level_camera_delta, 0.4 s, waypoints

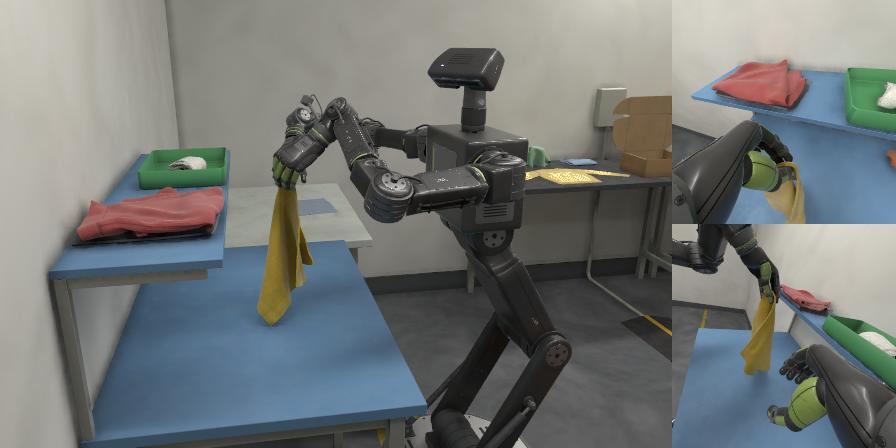R -121 422 1707, 20 91 -36, -49 -23 -84, 47, tips 15 16 125, 21 78 125, 4 78 126, -13 78 122, -28 80 110. L -140 359 1443, -35 86 37, 69 -3 72, 3, tips 15 -38 125, 21 -56 125, 4 -55 125, -12 -50 122, -27 -52 109. Base. Camera 1574, 0 31 95, 100 1 0

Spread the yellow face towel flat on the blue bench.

R499519498489529492500t500500500i500500500r500500500l500500500 L489497506498477498499t500499500i500501500m500500500r500500500l500500500
